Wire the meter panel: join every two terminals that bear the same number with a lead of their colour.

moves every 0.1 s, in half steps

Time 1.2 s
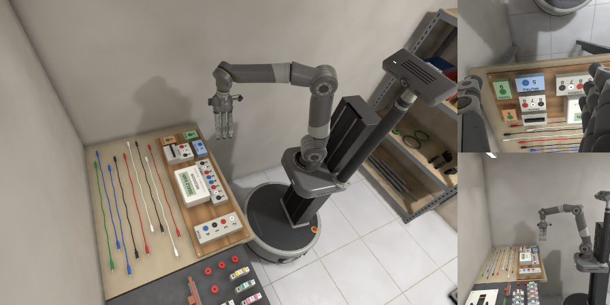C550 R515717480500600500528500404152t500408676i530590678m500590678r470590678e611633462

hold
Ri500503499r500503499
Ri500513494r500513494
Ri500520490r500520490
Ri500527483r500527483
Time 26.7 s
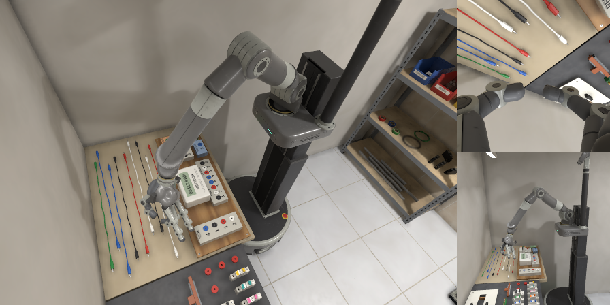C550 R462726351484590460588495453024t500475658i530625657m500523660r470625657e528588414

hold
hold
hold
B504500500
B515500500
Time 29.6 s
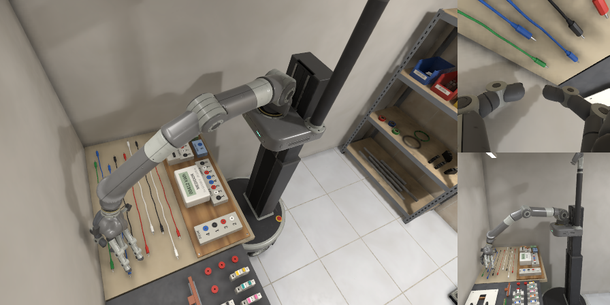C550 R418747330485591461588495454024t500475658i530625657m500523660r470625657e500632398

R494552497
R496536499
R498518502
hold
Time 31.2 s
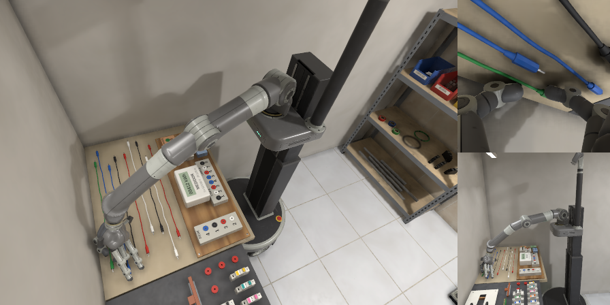C550 R415770328484590460588495453029t500473657i530625656m500525660r470625657e497655399

hold
R502502500
R502500500t500499502
R500502500t500499502i500499501
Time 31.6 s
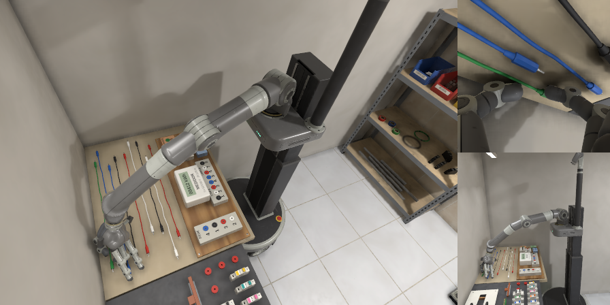C550 R416770328485590460588495453029t500473657i530625657m500525660r470625657e498654399

R500504500i500499501
hold
Ri500500499
Rt500498501i500501499
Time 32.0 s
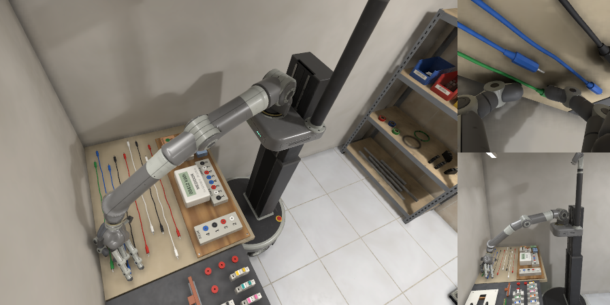C550 R416770328484590460588495453029t500473658i530625657m500525660r470625657e498655399

Ri500500499
Rt500503501m500496500
Rt500504500i500500501m500495500
Rt500504500m500495500
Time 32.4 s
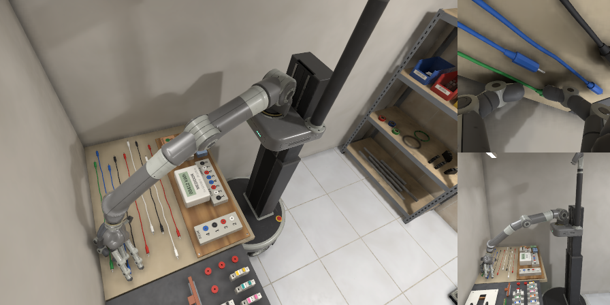C550 R415770328484590460588495453023t500475658i530625656m500522660r470625657e498655399

Rt500504500m500495500
Rm500495500
Rt500503500m500495500
Rt500503500m500495500
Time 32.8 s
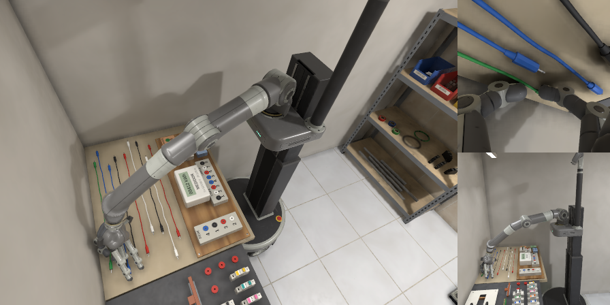C550 R415770328484590460588495453014t500479658i530625656m500516660r470625657e498655399

Rt500503500m500495500
Rt500504500m500495500
Rt500504500m500495500
Rt500504500m500495500
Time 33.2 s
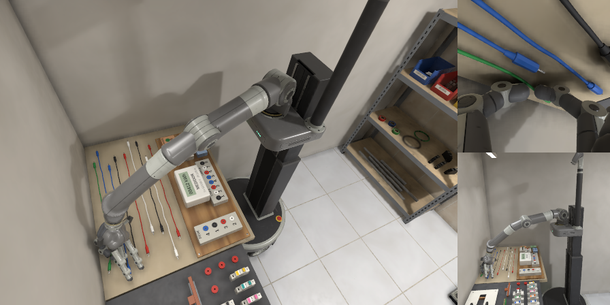C550 R415770328485590460588495453004t500483657i530625656m500510660r470625657e497655399

Rt500504500m500495500
Rt500504500m500495500
Rt500504501m500495500
Rt500504500m500495499
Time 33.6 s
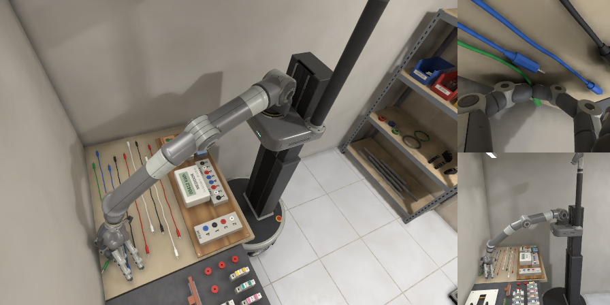C550 R415770328485590460588494453000t500486658i530625656m500506661r470625657e497655399

Rt500505500m500496499
Rt500500499m500498499
Rt500503498i500497502m500493496r500498502
Rt500506496i500493506m500488492r500493506
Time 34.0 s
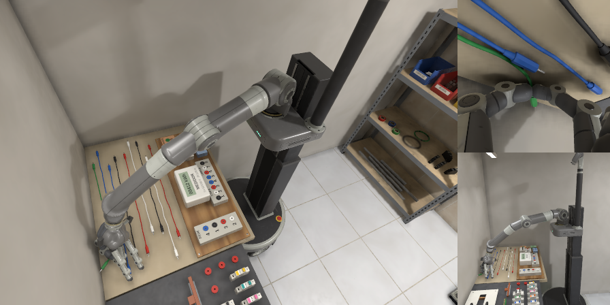C550 R416770328485590460588494453000t500487658i530624657m500506661r470624658e497655399

Rt500509495i500493506m500485490
Ri500492506r500492506
Ri500492506r500492506
Rr500492506
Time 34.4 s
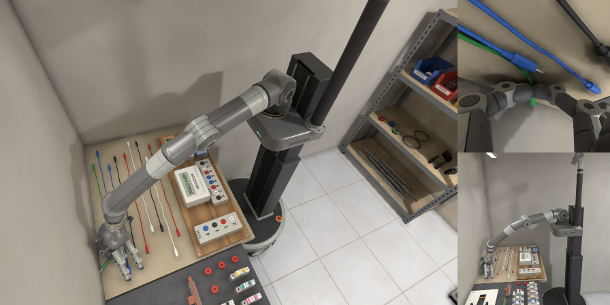C550 R416770328485590460588494454000t500487658i530622659m500506661r470614666e497655399

Ri500492506r500492505
Rr500492505
R498504502502500502500r500492505
Rr500492505
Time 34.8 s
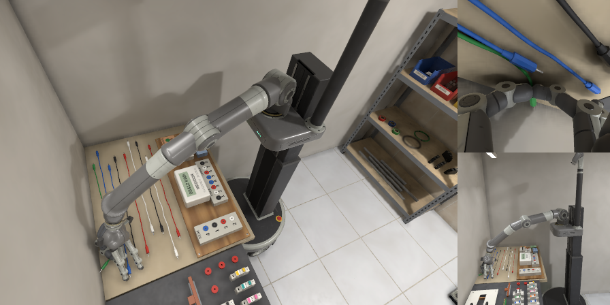C550 R416770328486590460588493454000t500487658i530621660m500506661r470604672e497655400

Rr500493504
Rr500496502
Rr500498501
Rr500498501
R498498502e498492500
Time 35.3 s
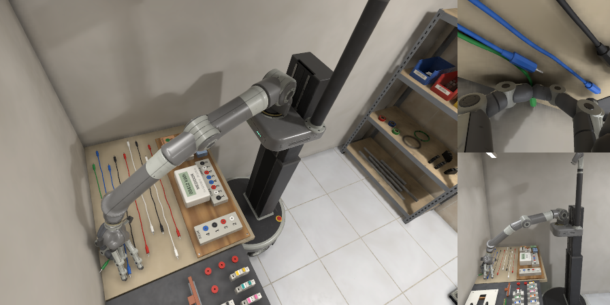C550 R416770328486590460588493454000t500487658i530621660m500506661r470598675e497655400

R498492502e498484500
R498484502i500492506r500499500
R500478500i500492505
R500470500t500507496i500492505m500487492r500499500
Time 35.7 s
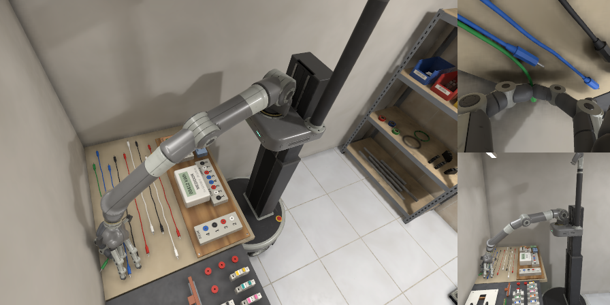C550 R416767328485590460588494454000t500487658i530614665m500506661r470597676e497651399

R500470500t500505497i500492505m500491494r500497501
R500480500t500504498i500493504m500492495
R500494500i500494504
Ri500494503
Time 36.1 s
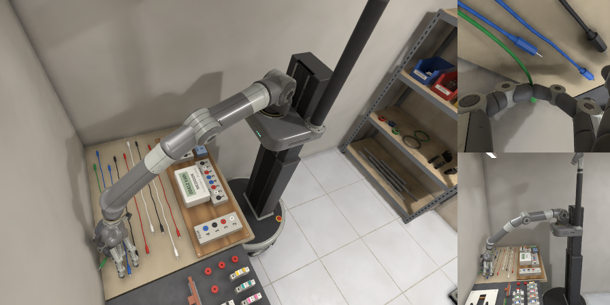C550 R416762328485590460588495454000t500487658i530604671m500506661r470594676e498647399

Ri500495503
Ri500495503
R502498502t500505497m500490494r500502499
R511492506500496498500t500507496m500487492r500503499
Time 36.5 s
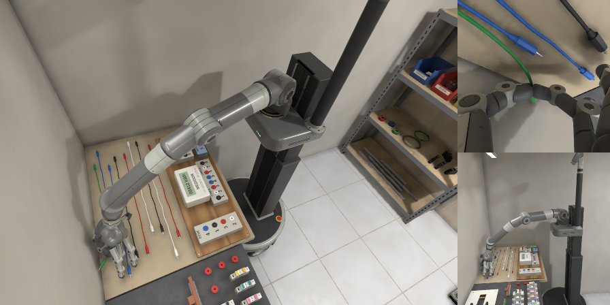C550 R416762328485591460588495454000t500487658i530598674m500506661r470594676e498646399

R523484510500490498500t500508495i500498501m500485490r500502499
R534486516499480496500t500509494i500498501m500484489
R543492519499472494500i500498501r500499500
R543498521499470494500t500511493m500481487
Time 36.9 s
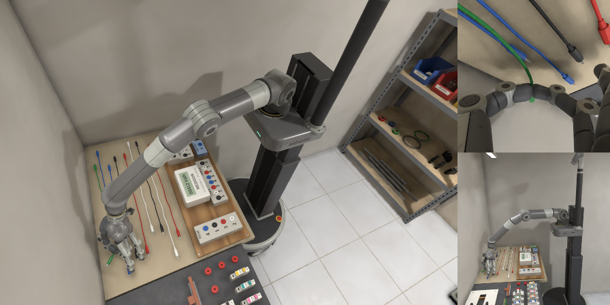C550 R423760331493591458594492467000t500487658i530596675m500506661r470596676e496638401

R541500519497470493500t500512492m500479485
R530504515497476493500t500514491m500477483
R519508509499484496500t500516490i500499501m500474480r500499501
R510506504t500517489m500472478
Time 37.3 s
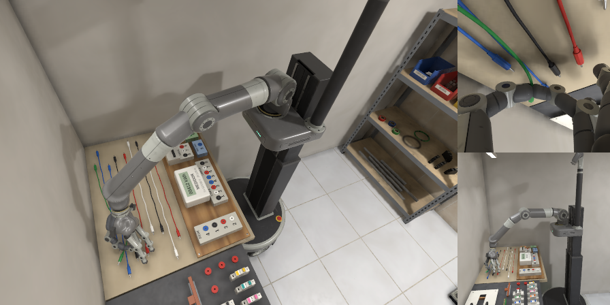C550 R430761334504590457598488484000t500487658i530596676m500506661r470595676e494637404

R504502501500498498500t500515491i500497501m500476482r500498501
Rt500511493i500495502m500480486r500495502
Rt500509495m500484490
Ri500499500r500499500
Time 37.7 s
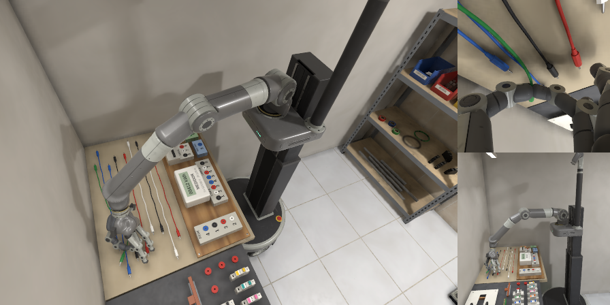C550 R431761334505590457598488485000t500487658i530591678m500506662r470591678e494637404

Ri500502499r500502499
hold
Rr500502499
Ri500502499
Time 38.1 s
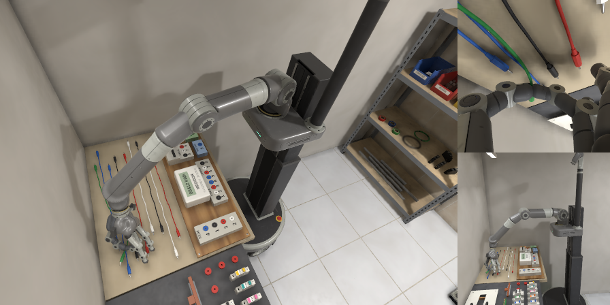C550 R431761334505590457598488485000t500487659i530593677m500505662r470593677e494637404

R501508504r500501500
R502522512r500501500
R503532519
R503534519e485516516
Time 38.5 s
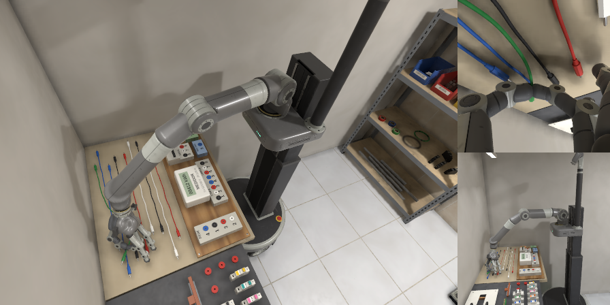C550 R431765337505590457598488485000t500487659i530594676m500505662r470594676e493639405

R502526512e492512511
hold
Rt500511493m500482487
Rt500513492m500479485
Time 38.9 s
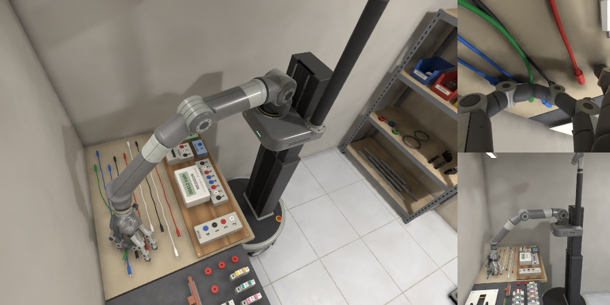C550 R431768338505590456598486484000t500487659i530596675m500505662r470594676e492641406

Rt500514491m500477483
Rt500516489m500474480
R502506502t500517488m500472478
Rt500518488m500471477
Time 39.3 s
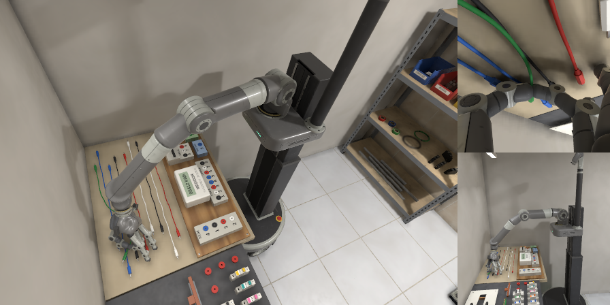C550 R431768338506590456598486484000t500487658i530596675m500505662r470594676e491641406

Rt500515489i500501500m500475479r500503498
Rt500505494i500506497m500491489r500515492
Rt500492499i500514492m500510496r500521488
Rt500487501i500517490m500517499r500519488
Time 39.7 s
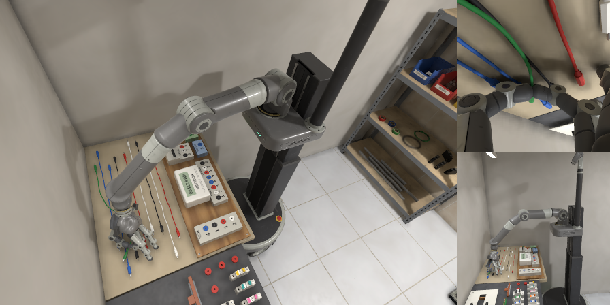C550 R431768338506590457598486485000t500487656i530603672m500507659r470608670e491641406

Rt500486503i500516489m500518501r500516489
Rt500488502i500514490m500510501r500511491
Rt500494500m500503500
Ri500506495
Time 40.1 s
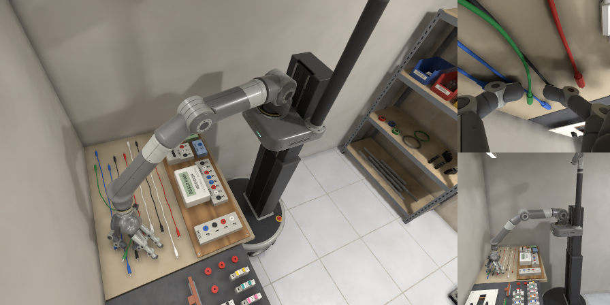C550 R431769338505590457598488485027t500473658i530621660m500523660r470623658e492641406

Ri500503497
R500500500
Rt500501500
hold
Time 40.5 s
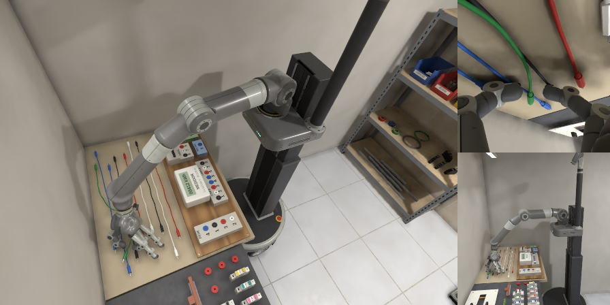C550 R431769338505590457598488485027t500472658i530624657m500523660r470624657e492641406

hold
Rt500502500
R500494500
R500482500
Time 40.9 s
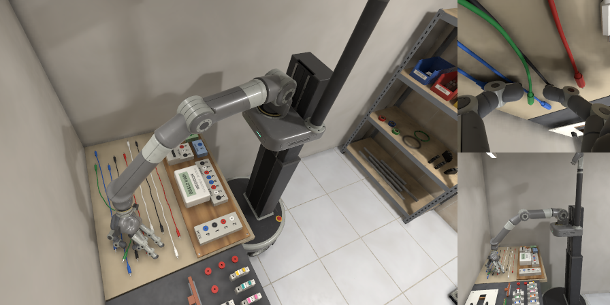C550 R431768338505590457598488485026t500474658i530624657m500523660r470624657e492640406

R499476494
R499476482
R496478473
R495478471
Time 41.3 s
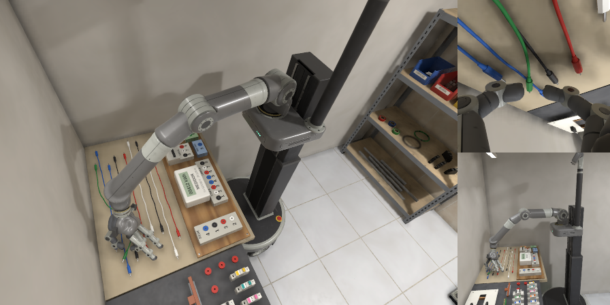C550 R431763335505590457598488485025t500475658i530624657m500523660r470624657e493638404

R495484479
R500492490
R500500498
hold
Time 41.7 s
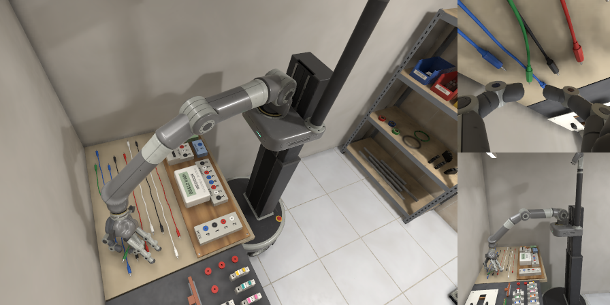C550 R430761332505590457598488485025t500475658i530624657m500523660r470624657e494639403

hold
hold
hold
R499516496492490497500
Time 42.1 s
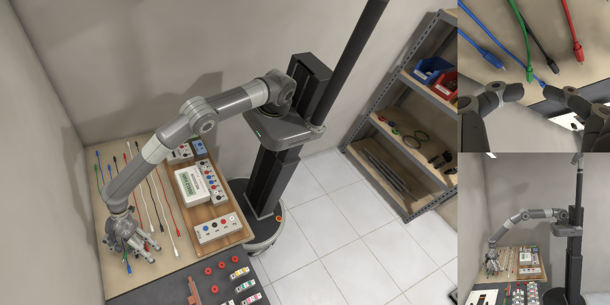C550 R430761332505590457598488485025t500475658i530624657m500523660r470624657e494639403

R495530491489480494500
R493536495492486497500
R497530495496496499500
R502524498
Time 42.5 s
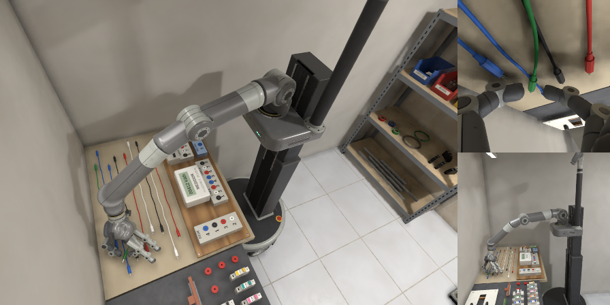C550 R430768330512587453599484495025t500475658i530624657m500523660r470625657e491652407

R500520500
R498514502
hold
Rt500498502
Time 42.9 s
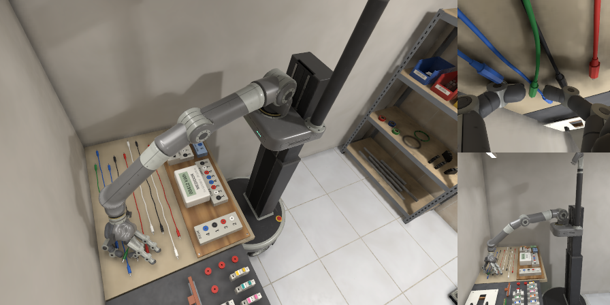C550 R429770330511587452599485495023t500477656i530624657m500523660r470625657e491655407

hold
R502506502t500497503
R502502502
R501498504
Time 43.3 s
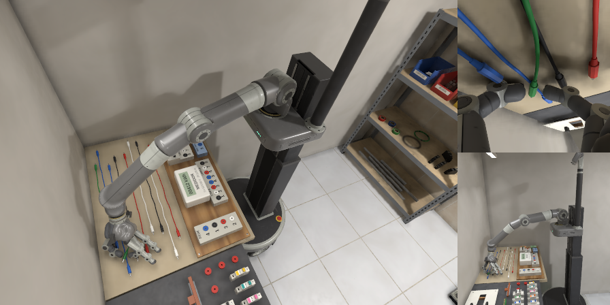C550 R429769330511587452599485495023t500476657i530624657m500523660r470625657e491654407

R501500504t500496503
R502504502
hold
R500506502
hold
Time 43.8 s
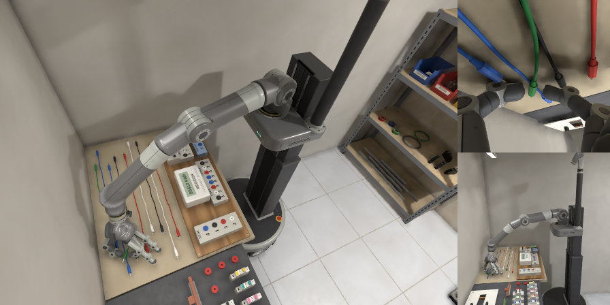C550 R429769330511587452599485495024t500475658i530624657m500523660r470625657e491654407

hold
Rt500502501m500496500
Rt500504500
Rt500504500m500495500
Rt500504500m500495500
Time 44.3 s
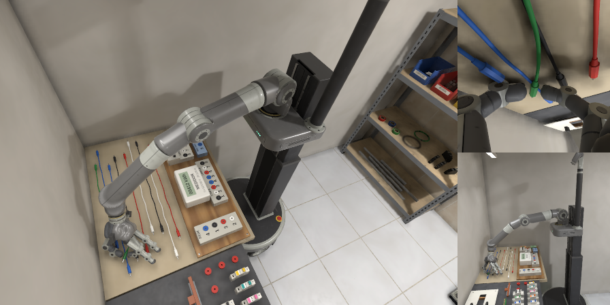C550 R429769330511587452599485495017t500479658i530624657m500519660r470625657e491654407

Rm500496500
Rt500503500m500495500
Rt500503500m500495500
Rt500503500m500495500
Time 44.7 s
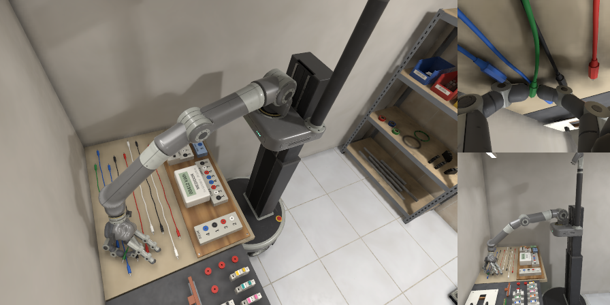C550 R429769330511587452599485495008t500482657i530624657m500514660r470625657e491654407

Rt500500501m500501500
Rt500501499i500499502m500496498r500498502
Rt500504497i500496504m500491494r500494505
Rt500506496i500493506m500487493r500493506
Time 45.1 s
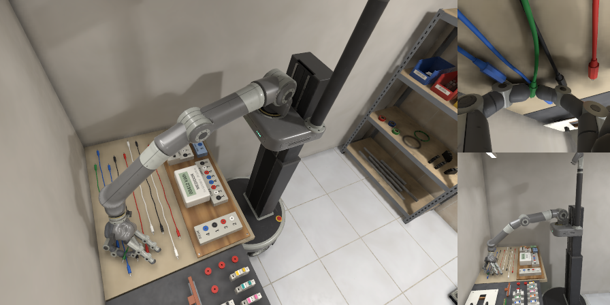C550 R429770330511587452599485495006t500483657i530623658m500512659r470622659e491654407

Ri500493506r500492506
Rt500507497i500492506m500488494r500492506
Ri500492506r500492506
Ri500492506r500492505
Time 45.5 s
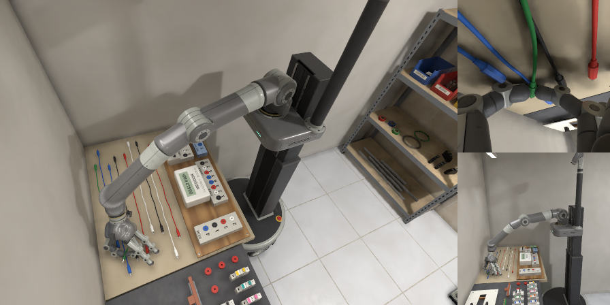C550 R429770330511587452599485495005t500483657i530614666m500511659r470613666e491654407

Ri500492505r500492505
Ri500492505r500492505
Ri500492505r500492505
R500496500t500508496i500492505r500492504
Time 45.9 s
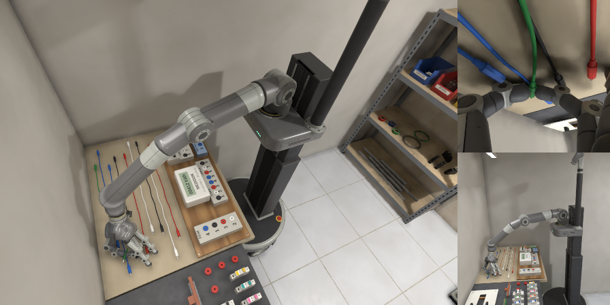C550 R430769330512587453599484495005t500483657i530608669m500511659r470603673e491654407

R500492500
R498486500r500495502
R498482500
R498478500t500506497i500497501m500490495r500497501
